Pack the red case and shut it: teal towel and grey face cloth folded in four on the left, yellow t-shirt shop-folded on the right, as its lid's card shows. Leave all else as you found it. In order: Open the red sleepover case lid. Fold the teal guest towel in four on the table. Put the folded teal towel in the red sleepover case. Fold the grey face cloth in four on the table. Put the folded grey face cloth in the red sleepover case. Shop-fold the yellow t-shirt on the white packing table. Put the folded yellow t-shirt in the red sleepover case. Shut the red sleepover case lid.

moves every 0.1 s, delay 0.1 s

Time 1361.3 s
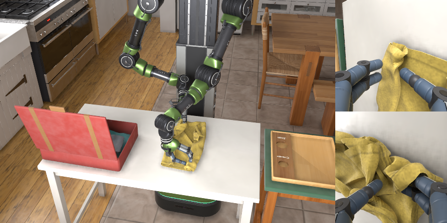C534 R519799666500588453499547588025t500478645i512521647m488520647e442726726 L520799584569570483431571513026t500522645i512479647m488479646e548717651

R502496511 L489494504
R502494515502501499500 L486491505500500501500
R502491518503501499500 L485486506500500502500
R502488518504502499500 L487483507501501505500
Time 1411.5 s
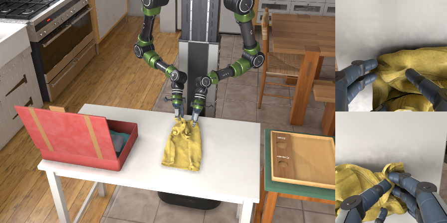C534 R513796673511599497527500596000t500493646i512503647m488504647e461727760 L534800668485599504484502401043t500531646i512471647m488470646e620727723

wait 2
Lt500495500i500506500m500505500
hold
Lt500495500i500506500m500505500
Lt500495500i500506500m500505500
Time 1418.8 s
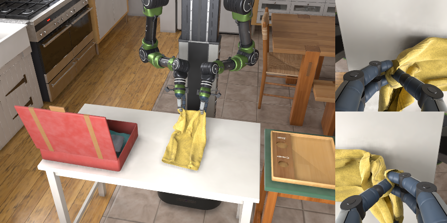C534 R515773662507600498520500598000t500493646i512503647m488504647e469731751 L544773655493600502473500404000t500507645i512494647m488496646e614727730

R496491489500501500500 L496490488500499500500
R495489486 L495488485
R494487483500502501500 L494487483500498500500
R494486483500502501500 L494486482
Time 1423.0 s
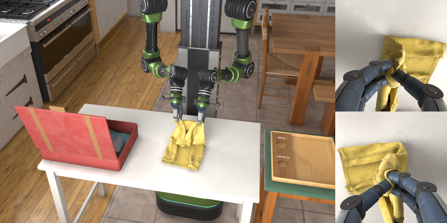C534 R509767628506600499524500597000t500493646i512503647m488504647e474733721 L538767620493600502476500403000t500507645i512494647m488496646e601731699

R495509481 L496509481
R495510480499501500500 L495510479499499500500
R494511479 L495511479
R494511478 L495511479499499500500
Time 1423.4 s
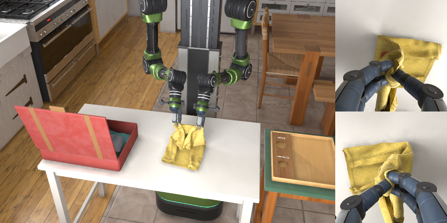C534 R508770621506600498525500597000t500493646i512503647m488504647e476733717 L537770613493600501477500403000t500507645i512494647m488496646e597732695

R494511478 L495512479
R494512479 L494512479500499500500
R494512479500501499500 L495513479
R494513480 L494513479
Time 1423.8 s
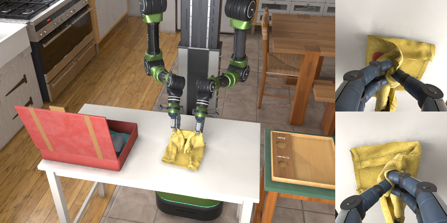C534 R506774615506600498525500597000t500493646i512503647m488504647e478734713 L535774607493600502478500403000t500507645i512494647m488496646e593733691

R494513480501501499500 L494513480500499500500
R493514480 L493513480501499500500
R492514480501500500500 L493514481
R492515481502500500500 L493514480502500499500
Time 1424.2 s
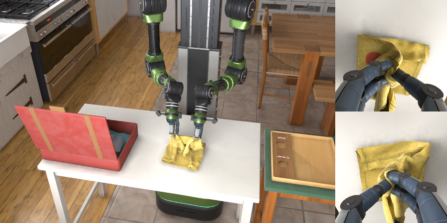C534 R505777609507600499526499597000t500493646i512503647m488504647e480734709 L533777601493600502478501402000t500507645i512494647m488496646e591734688

R492515481 L493515481502500499500
R492515481502501500500 L492515481502500499500
R492515481502501500500 L493515481502499499500
R492515481502501499500 L493515481502499500500
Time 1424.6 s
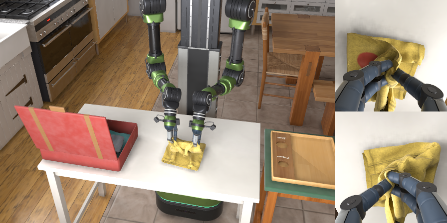C534 R502783602508600502526496596000t500493646i512503647m488504647e482734702 L531783595494600505479504402000t500507645i512494647m488496646e586734680

R492515482 L493515481502499500500
R492515482502500499500 L493516482
R493516482502500500500 L493516482502500499500
R493516482502501500500 L493516482502500499500
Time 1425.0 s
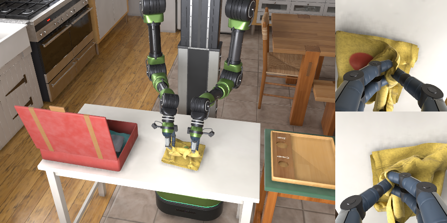C534 R500787597509600504527494596000t500493646i512503647m488504647e482733698 L529787589494600507479506402000t500507645i512494647m488496646e583733676

R494516482502501500500 L493516481
R494516482 L494516482502499499500
R494516483502500500500 L494516483
R494515485 L495514484502499500500
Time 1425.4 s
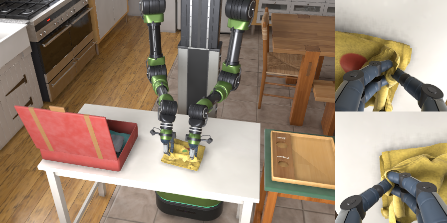C534 R498792591509599506527492596000t500493646i512503647m488504647e483732691 L527792584495599509480508402000t500507645i512494647m488496646e579733670

R495512487501501499500 L496512487
R496510490501501499500 L496510489
R497507492 L497507492
hold
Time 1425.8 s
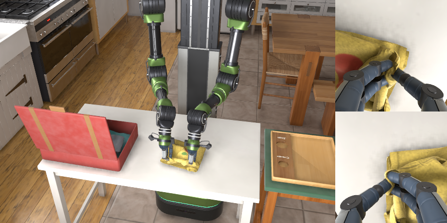C534 R496796587510599508528490595000t500493646i512503647m488504647e483731685 L525796579495599511480510402000t500507645i512494647m488496646e576731664

hold
R500500500 L500500500
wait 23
R500500500502499500500 L500500500502500499500
R500500500504498499500 L499500499504499498500
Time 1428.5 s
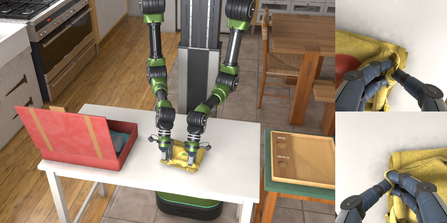C534 R496797586510599508528490595000t500493646i512503647m488504647e483730684 L525797578495599511480510402000t500507645i512494647m488496646e575731663

R499501499507497498500 L499501497508499497500
R498502498510497497500 L498502495510498496500
R498503498511496497500 L498503494512498496500
R498502497512496496500 L497502494513498496500
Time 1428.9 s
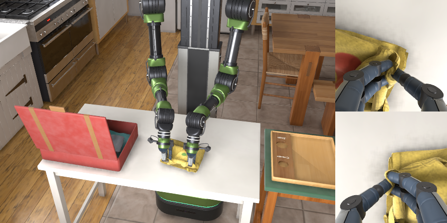C534 R496798586511598514526484595000t500493646i512503647m488504647e483729680 L525798578498598517482516403000t500507645i512494647m488496646e573730659

R498502498512496496500 L498502494513498496500
R498502498513496496500 L498502495513498496500
R499502498513496496500 L498502495513497496500
R499502498512496497500 L498502495513497496500
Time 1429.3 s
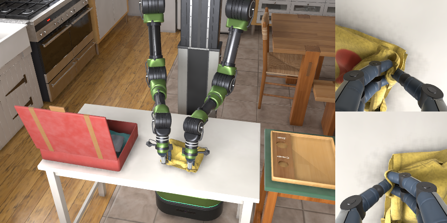C534 R495799585514595527521471593000t500493646i512503647m488504647e483726672 L524799576501595530485530406000t500507645i512494647m488496646e568726650

R499502498510496497500 L498502495511498496500
R499501499508497498500 L498502496509499497500
R499500500505498498500 L499501498505499498500
R500499500503499499500
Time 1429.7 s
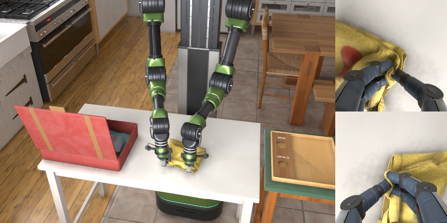C534 R495799585516591539516459590000t500493646i512503647m488504647e483722664 L523799575504591542489543410000t500507645i512494648m488496646e564721641

R500499501
hold
hold
hold
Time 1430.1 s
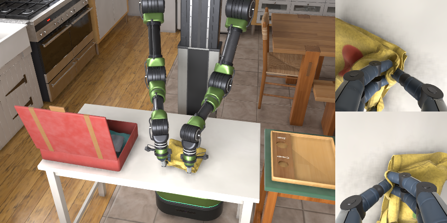C534 R495799585516590541515456589000t500493646i512503647m488504647e483721662 L523800574505590544490545411000t500507645i512494648m488496646e563720639

hold
Rt500531479i500476486m500475485 Lt500470481i500527485m500522488
Rt500521486i500485491m500484490 L500499501t500479487i500518490m500513492
Rt500501496i500503497m500502497 L500498501t500499496i500500496m500496498
Rt500486500i500516500m500515500 Lt500513500i500487499m500484500
Rt500484501i500519501m500517501 Lt500516501i500486499m500483501
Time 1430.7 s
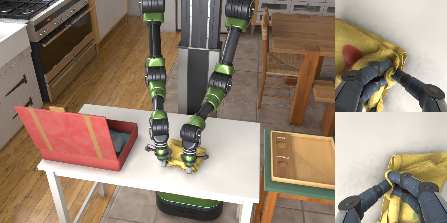C534 R495799585516590541515456589000t500492644i512505645m488506646e483721661 L523799574505590544490544411000t500508644i512491646m488494645e563720639

Rt500485501i500516501m500516501 Lt500516502i500486500m500485502
Rt500494500i500507500m500507500 Lt500507501i500494500m500493501
Rt500499500i500501500m500502500 Lt500501500m500498500
Lt500498500i500501500
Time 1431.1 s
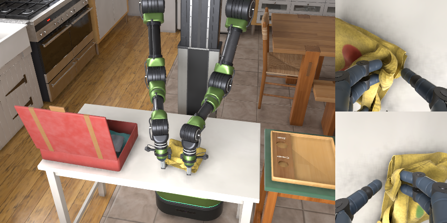C534 R495799585516590541515456589027t500477645i512521646m488522647e483721661 L523799574505590544490544411028t500523645i512478646m488479646e563720639

R500499501m500499500
R500498501 L500498500
R500498500
R500497500 L500497500
hold
L500497500
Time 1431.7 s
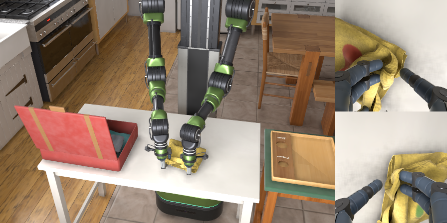C534 R495799584516590541515456589026t500478645i512521646m488521647e483721661 L523799574505590544490544411026t500522645i512479646m488479646e563719639

R500498501
R500498501 L500497500
R499498500
R499498500 L500497501
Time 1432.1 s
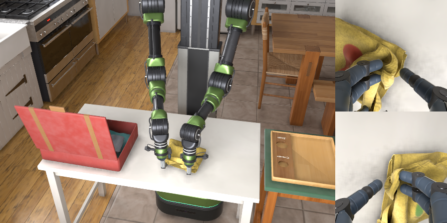C534 R495799584516590541515456589026t500478645i512521646m488521647e483721661 L523798574505590544490544411026t500522645i512479646m488479646e563719639

hold
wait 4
R501499501
R501498501
hold
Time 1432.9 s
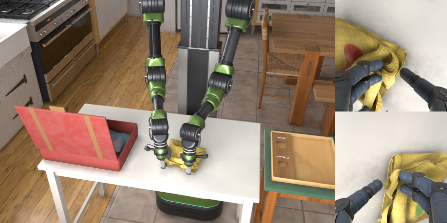C534 R495798584516590541515456589026t500478645i512521646m488521647e483721661 L523798574505590544490544411026t500522645i512479646m488479646e563720639

hold
hold
R499496499499501500500 L500496498499500500500
R499492496497501500500 L499492495497500501500
R498486493494501501500 L499486492494500502500
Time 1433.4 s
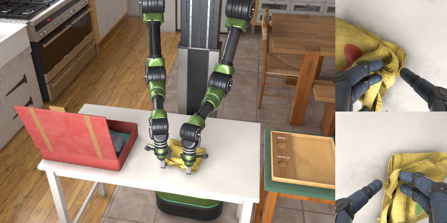C534 R495798584516590541515457589026t500478645i512521646m488521647e483721661 L523798573505590544490544411026t500522645i512479646m488479646e563719639

R498481491491501502500 L498481490491500502500
R498476493488501503500 L499476492488500503500
R499473497485501503500 L500473496485499504500
R499473501483501504500 L502472500483499505500
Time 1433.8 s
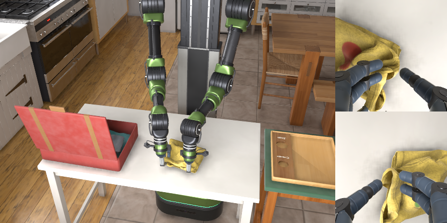C534 R494792581515593532517465592026t500478645i512521646m488521647e483722664 L522792570502593535489535407026t500522645i512479646m488479646e564721641

R500473504481501504500 L503473504481499505500
R500475507480501505500 L503475505480500505500
R501477508480500505500 L503478506481500505500
R501482508483500504500 L503482505483500504500
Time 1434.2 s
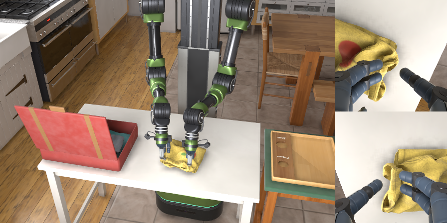C534 R494785581511599513519485597026t500478645i512521646m488521647e483728676 L523785570497599516488516402026t500522645i512479646m488479646e569727652

R501486507487500503500 L503486505487500503500
R500491505492500502500 L502491504491500502500
hold
hold
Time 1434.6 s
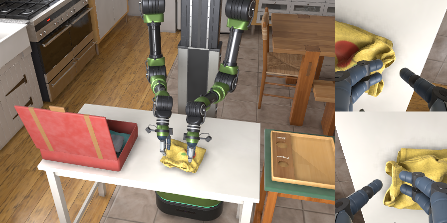C534 R494781583507600499519499598026t500478645i512521646m488521647e483731686 L524781571494600503488502401026t500522645i512479646m488479646e574730661

R500499501499500500500
hold
hold
hold
hold
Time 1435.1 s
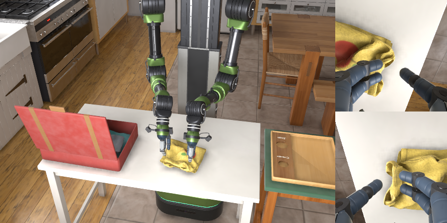C534 R494780583507600498519500598026t500478645i512521646m488521647e483731687 L524780571493600501488501401026t500522645i512479646m488479646e574731662

R501502501t500496500i500505500m500505500 L499502502t500505500i500495501m500495501
R503505501500499500500t500490500i500510500m500510500 L498505503500500501500t500513500i500487501m500487501
R504510502500498500500 L495510506t500513500i500487500m500487500
R506514502499497500500 L494514508501499502500i500491500
R506517502 L492517509501499502500
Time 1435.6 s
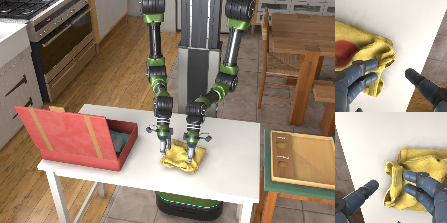C534 R494782583507600498518500598042t500470646i512528646m488529647e483731687 L523782572493600502488501401046t500532646i512469647m488469647e574731662

R506519502499498499500 L493519508
R505520502 L493520507500500502500
R504521502 L494521506500500502500
R504521502500499499500 L495522505500500502500
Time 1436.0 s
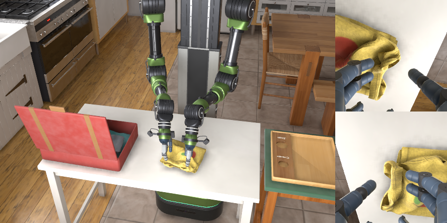C534 R496787583508600498516501599046t500468645i512531646m488531647e483731688 L521787574491600503488501401053t500536645i512465647m488465646e574731663

R503521502 L496522504500500502500
R503521501499499499500 L496522504
R502521501 L497521503500500502500
R501518501499500499500 L498518502
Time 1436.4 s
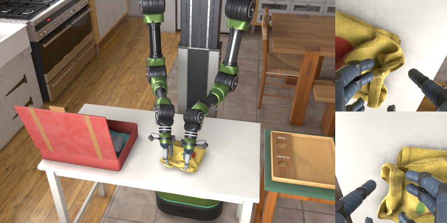C534 R497794583509600498515501599046t500468645i512531646m488531647e483731687 L519794575489599503488502401053t500536645i512465647m488465646e574731663

R501514501 L499515502
hold
hold
hold
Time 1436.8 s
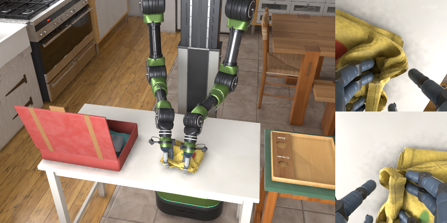C534 R497799583509600497515501599046t500468645i512531646m488531647e483731687 L519799575488599503488502401053t500536645i512465647m488465646e574731663

L500500501
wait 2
Rt500505500i500495500m500495500 Lt500495500i500505500m500505500
R500500500 L500499500
Rt500505500i500495500m500495500 Lt500495500i500505500m500505500
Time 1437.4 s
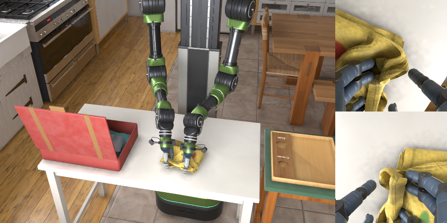C534 R497799583510600497515501599042t500470645i512529646m488529647e483731687 L518800576488599503488501401049t500534646i512467647m488467646e574731663

Rt500505500i500495500m500495500 Lt500495500i500505500m500505500
Rt500505500i500495500m500495500 Lt500495500i500505500m500505500
Rt500505500i500495500m500495500 Lt500495500i500505500m500505500
Rt500505500i500495500m500495500 Lt500495500i500505500m500505500
